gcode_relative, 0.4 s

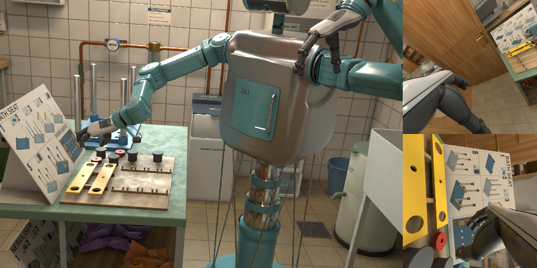R 556 -358 90, -4 -63 -78, 96 -24 15, 53, tips 15 13 124, 21 81 125, 4 81 125. L 355 360 474, 0 0 -100, -97 26 0, 96, tips 15 12 123, 21 -106 124, 4 -106 125. Base. Camera 1172 852 610, -65 -69 -33, -74 66 8

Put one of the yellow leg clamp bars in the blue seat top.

T1 G91 G1 X25.8 Y51.6 Z-11.6 A14.0 B-2.5 C-8.6 S52.7
